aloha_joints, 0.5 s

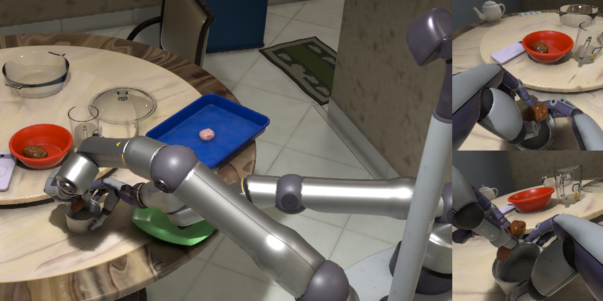R joints -38 102 28 -102 19 151, 683 378 34, 27 71 -65, 96 -26 12, 82, tips 16 1 138, 27 101 138, 6 98 137, -16 98 134. L joints 16 46 68 7 25 8, 687 394 96, 14 -48 -86, -90 -43 9, 4, tips 16 -31 137, 24 -68 138, 6 -35 94, -11 -30 84. Camera -656 1031 1331, 62 -51 -60, -62 -79 4
[0.276, 0.797, 1.186, 0.119, 0.430, 0.145, 0.04, 0.016, -0.031, 0.137, 0.024, -0.068, 0.138, 0.006, -0.035, 0.094, -0.011, -0.030, 0.084, -0.670, 1.788, 0.484, -1.772, 0.324, 2.627, 0.78, 0.016, 0.001, 0.138, 0.027, 0.101, 0.138, 0.006, 0.098, 0.137, -0.016, 0.098, 0.134]

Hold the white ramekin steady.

[0.303, 0.850, 1.196, 0.187, 0.371, 0.060, 0.02, 0.017, -0.032, 0.136, 0.024, -0.066, 0.137, 0.005, -0.035, 0.094, -0.011, -0.030, 0.084, -0.670, 1.788, 0.482, -1.770, 0.324, 2.625, 0.64, 0.018, 0.012, 0.139, 0.026, 0.093, 0.139, 0.005, 0.095, 0.137, -0.016, 0.094, 0.134]
